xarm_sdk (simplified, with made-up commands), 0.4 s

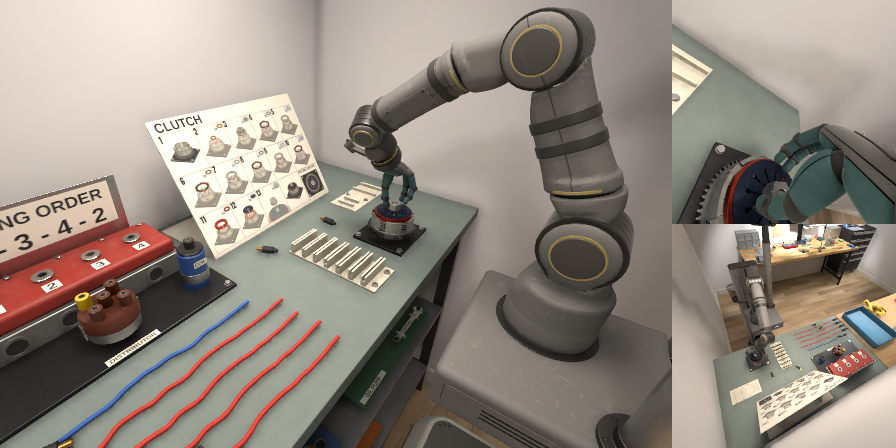R 414 -156 85, 0 0 -100, -44 -90 0, 37, tips 13 13 104, 20 63 105, 6 63 105. Base. Camera 121 536 452, 48 -72 -51, -82 -57 3
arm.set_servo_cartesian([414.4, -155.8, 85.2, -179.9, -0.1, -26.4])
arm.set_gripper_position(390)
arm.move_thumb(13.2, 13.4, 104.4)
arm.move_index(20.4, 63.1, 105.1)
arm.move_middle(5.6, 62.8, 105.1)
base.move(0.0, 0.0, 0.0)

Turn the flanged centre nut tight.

arm.set_servo_cartesian([410.8, -171.3, 85.2, -180.0, 0.0, -19.3])
arm.set_gripper_position(291)
arm.move_thumb(13.5, 23.1, 103.4)
arm.move_index(20.4, 63.2, 105.1)
arm.move_middle(5.5, 63.0, 105.2)
base.move(0.0, -0.1, 0.0)
